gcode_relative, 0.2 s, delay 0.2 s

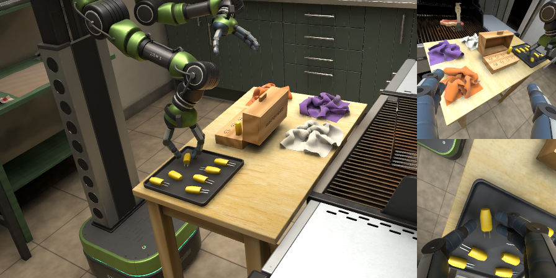R 624 -295 32, 3 -4 -100, 86 51 0, 28, tips 0 -24 146, 12 22 147, -12 22 147. L 546 141 177, 67 -55 -50, -58 -81 12, 126, tips 0 75 145, 12 -74 147, -12 -74 147. Base. Camera 1309 -1099 687, -52 69 -51, 83 54 -11

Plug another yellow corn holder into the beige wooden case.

T1 G91 G1 X-1.4 Y0.8 Z-0.5 A-0.6 B-0.1 C-0.1 S27.8
